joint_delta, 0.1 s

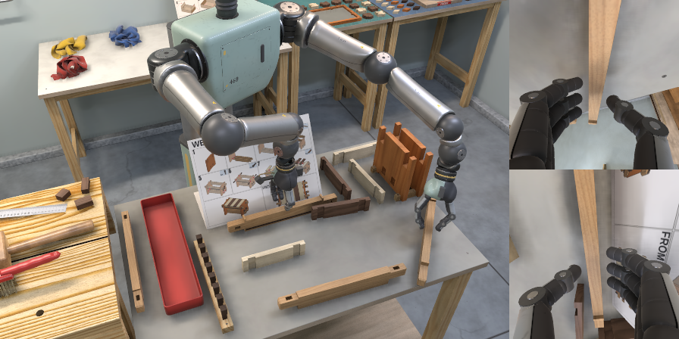R joints 92 18 -116 120 -65 -10 32, 365 -58 931, -3 2 -100, -92 39 3, 34, tips 0 -27 145, 23 25 146, 0 25 146, -23 25 146. L joints 79 18 -102 29 -55 29 -44, 742 198 926, 17 -42 -89, 90 44 -4, 32, tips 0 26 145, 23 -24 147, 0 -24 147, -23 -24 147. Torso joints 846. Base. Camera 1126 -832 1995, -58 49 -65, 67 74 -3

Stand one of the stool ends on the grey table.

R500500500500500500501501t500500500i500500500m500500500r500500500 L501506506510498493500500t500500500i500499499m500499499r500499499 B500500500
